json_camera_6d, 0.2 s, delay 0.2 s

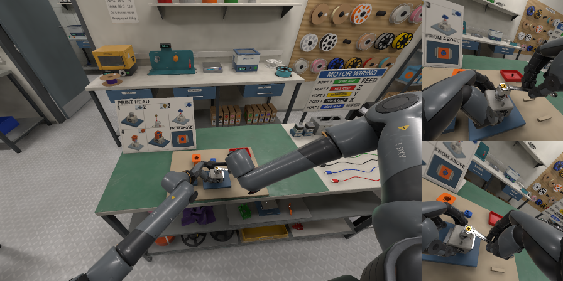R 86 128 703, -3 70 71, 22 -69 69, 5, tips 16 37 123, 25 59 125, 6 60 125, -14 43 56. L 12 160 744, 75 44 49, 10 66 -74, 48, tips 17 -15 123, 27 -79 125, 6 -79 124, -13 -42 57. Camera 668, 0 -75 -66
{"right": {"position": [0.086, 0.128, 0.703], "rotation": [-0.975, -0.177, 0.133, 0.219, -0.688, 0.692], "gripper": 0.005, "thumb": [0.016, 0.037, 0.123], "index": [0.025, 0.059, 0.125], "middle": [0.006, 0.060, 0.125], "ring": [-0.014, 0.043, 0.056]}, "left": {"position": [0.012, 0.160, 0.744], "rotation": [0.650, -0.607, -0.457, 0.097, 0.663, -0.743], "gripper": 0.048, "thumb": [0.017, -0.015, 0.123], "index": [0.027, -0.079, 0.125], "middle": [0.006, -0.079, 0.124], "ring": [-0.013, -0.042, 0.057]}}

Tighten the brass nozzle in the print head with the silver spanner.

{"right": {"position": [0.083, 0.137, 0.693], "rotation": [-0.948, -0.236, 0.212, 0.317, -0.671, 0.670], "gripper": 0.000, "thumb": [0.019, 0.054, 0.117], "index": [0.023, 0.047, 0.121], "middle": [0.006, 0.050, 0.120], "ring": [-0.013, 0.043, 0.056]}, "left": {"position": [0.012, 0.161, 0.744], "rotation": [0.650, -0.607, -0.457, 0.097, 0.662, -0.743], "gripper": 0.033, "thumb": [0.021, -0.053, 0.111], "index": [0.025, -0.059, 0.121], "middle": [0.006, -0.059, 0.118], "ring": [-0.013, -0.041, 0.058]}}
